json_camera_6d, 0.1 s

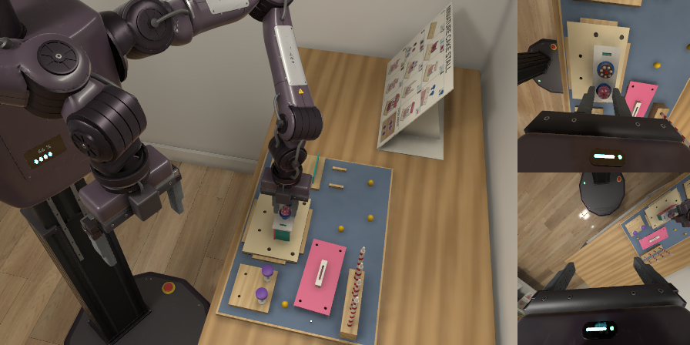R -163 81 716, 2 65 76, 70 -55 46, 110. L 64 89 1224, 2 65 76, 97 17 -17, 32. Base. Camera 1114, -2 -65 -76
{"right": {"position": [-0.163, 0.081, 0.716], "rotation": [-0.717, -0.522, 0.461, 0.696, -0.555, 0.455], "gripper": 0.110}, "left": {"position": [0.064, 0.089, 1.224], "rotation": [0.238, -0.742, 0.627, 0.971, 0.170, -0.169], "gripper": 0.032}, "base": [0.000, 0.000, 0.000]}

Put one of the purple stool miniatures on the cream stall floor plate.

{"right": {"position": [-0.163, 0.081, 0.716], "rotation": [-0.717, -0.523, 0.461, 0.696, -0.555, 0.455], "gripper": 0.110}, "left": {"position": [0.065, 0.087, 1.222], "rotation": [0.239, -0.742, 0.627, 0.971, 0.169, -0.170], "gripper": 0.032}, "base": [0.000, 0.000, 0.000]}
